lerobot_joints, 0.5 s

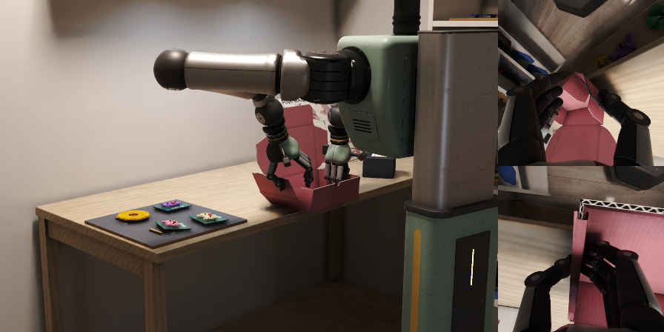R joints 95 36 -115 103 -70 -7 44, 522 -210 31, 9 -8 -99, -38 92 -11, 4, tips 0 -14 142, 23 12 143, 0 7 146, -23 3 147. L joints 95 48 -106 133 -53 -8 47, 397 69 108, 8 -42 -90, 58 76 -30, 56, tips 0 37 145, 23 -37 147, 0 -37 147, -23 -37 147. Torso joints 698. Base. Camera -1130 1235 563, 81 -54 -21, -55 -83 -1
{"right_j1.pos": 95.2, "right_j2.pos": 35.8, "right_j3.pos": -114.5, "right_j4.pos": 102.9, "right_j5.pos": -70.2, "right_j6.pos": -7.0, "right_j7.pos": 43.5, "right_grip.pos": 3, "right_thumb_x.pos": 0.0, "right_thumb_y.pos": -14.2, "right_thumb_z.pos": 142.2, "right_index_x.pos": 23.0, "right_index_y.pos": 11.6, "right_index_z.pos": 142.8, "right_middle_x.pos": 0.0, "right_middle_y.pos": 7.3, "right_middle_z.pos": 146.2, "right_ring_x.pos": -23.0, "right_ring_y.pos": 3.0, "right_ring_z.pos": 147.2, "left_j1.pos": 95.1, "left_j2.pos": 47.8, "left_j3.pos": -106.0, "left_j4.pos": 133.2, "left_j5.pos": -52.9, "left_j6.pos": -7.7, "left_j7.pos": 46.8, "left_grip.pos": 45, "left_thumb_x.pos": 0.0, "left_thumb_y.pos": 37.4, "left_thumb_z.pos": 145.0, "left_index_x.pos": 23.0, "left_index_y.pos": -36.7, "left_index_z.pos": 146.5, "left_middle_x.pos": 0.0, "left_middle_y.pos": -36.6, "left_middle_z.pos": 146.6, "left_ring_x.pos": -23.0, "left_ring_y.pos": -36.6, "left_ring_z.pos": 146.8, "t1.pos": 697.6, "forward.pos": 0.0, "left.pos": 0.0, "turn_left.pos": 0.0}

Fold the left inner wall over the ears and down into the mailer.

{"right_j1.pos": 94.8, "right_j2.pos": 35.4, "right_j3.pos": -114.8, "right_j4.pos": 102.5, "right_j5.pos": -70.0, "right_j6.pos": -7.1, "right_j7.pos": 43.2, "right_grip.pos": 0, "right_thumb_x.pos": 0.0, "right_thumb_y.pos": 11.8, "right_thumb_z.pos": 127.3, "right_index_x.pos": 23.0, "right_index_y.pos": -1.2, "right_index_z.pos": 136.9, "right_middle_x.pos": 0.0, "right_middle_y.pos": -5.8, "right_middle_z.pos": 141.0, "right_ring_x.pos": -23.0, "right_ring_y.pos": -12.0, "right_ring_z.pos": 140.0, "left_j1.pos": 99.5, "left_j2.pos": 38.1, "left_j3.pos": -106.7, "left_j4.pos": 130.0, "left_j5.pos": -56.5, "left_j6.pos": -5.3, "left_j7.pos": 26.5, "left_grip.pos": 46, "left_thumb_x.pos": 0.0, "left_thumb_y.pos": 38.4, "left_thumb_z.pos": 145.0, "left_index_x.pos": 23.0, "left_index_y.pos": -37.0, "left_index_z.pos": 146.6, "left_middle_x.pos": 0.0, "left_middle_y.pos": -36.6, "left_middle_z.pos": 146.6, "left_ring_x.pos": -23.0, "left_ring_y.pos": -36.9, "left_ring_z.pos": 146.9, "t1.pos": 697.1, "forward.pos": 0.1, "left.pos": 0.0, "turn_left.pos": 0.0}
